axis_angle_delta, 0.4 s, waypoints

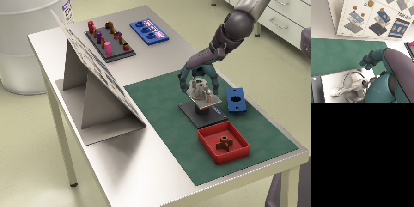R 556 -1 88, 0 0 -100, 74 -68 0, 77, tips 15 1 125, 24 93 125, 6 93 125, -10 40 63, -21 39 58. Base. Camera 1105 1179 903, -27 -79 -55, -92 38 -10

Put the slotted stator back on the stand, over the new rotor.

position: -0.9 -2.3 1.1; rotation: -0.07 0.07 -1.00 1.0; gripper: 7.6; thumb: 0.0 -0.1 0.0; index: 0.0 -0.1 0.0; middle: 0.0 0.1 0.0; ring: 0.0 0.0 0.3; little: 0.1 0.0 0.1
base: 0.0 0.0 0.0
